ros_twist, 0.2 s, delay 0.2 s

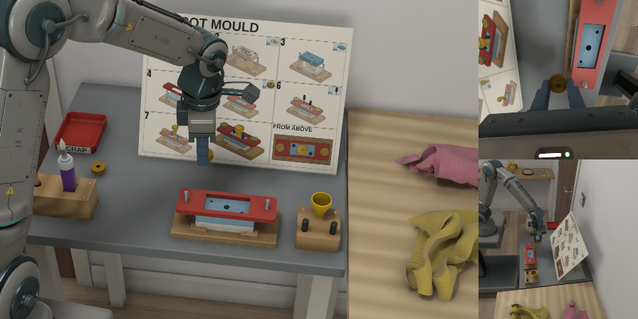R 476 -208 127, 0 -1 -100, -97 -23 0, 27. Base. Camera -459 -434 982, 73 12 -67, 19 -98 3

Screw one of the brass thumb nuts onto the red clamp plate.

twist: {linear: {x: -0.082, y: -0.208, z: 0.012}, angular: {x: -0.03, y: -0.01, z: 0.20}}
gripper: {position: 0.000}
cmd_vel: {linear: {x: 0.000, y: 0.000}, angular: {z: 0.00}}
